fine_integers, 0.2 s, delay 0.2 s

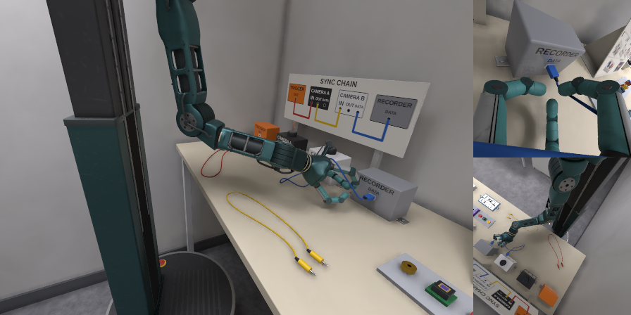R 558 -171 59, 81 -41 -42, -41 -91 11, 21, tips 0 -19 137, 16 9 136, -16 10 136. Base. Camera 129 -652 377, 16 91 -38, 99 -16 4
55803,-17143,5912,23754,-4299,14702,2121,0,-1886,13660,1630,941,13613,-1649,952,13620,0,0,0

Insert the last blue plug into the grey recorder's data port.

50949,-14796,9778,27466,-5040,9412,2138,0,-1861,13610,1718,946,13623,-1705,938,13612,5,0,4
